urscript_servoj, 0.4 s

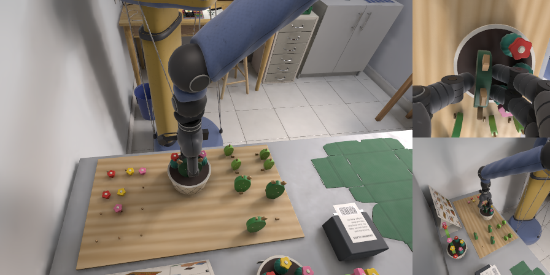R joints 94 27 122 116 59 -9 14, 273 -734 143, -1 3 -100, -45 89 3, 19, tips 0 -21 176, 15 22 177, -15 20 178. Torso joints 894. Base. Camera 411 -1127 740, -15 65 -75, 96 28 4
servoj([1.6394, 0.4736, 2.1223, 2.0230, 1.0276, -0.1626, 0.2436])
rq_move(223)
set_thumb([0.000, -0.021, 0.176])
set_index([0.015, 0.022, 0.177])
set_middle([-0.015, 0.020, 0.178])
set_torso([0.894])
set_base([0.000, 0.000, 0.0000])

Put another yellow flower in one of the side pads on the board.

servoj([1.7300, 0.4951, 1.9952, 2.0885, 1.0701, -0.0946, 0.2133])
rq_move(215)
set_thumb([0.000, -0.024, 0.176])
set_middle([-0.015, 0.022, 0.178])
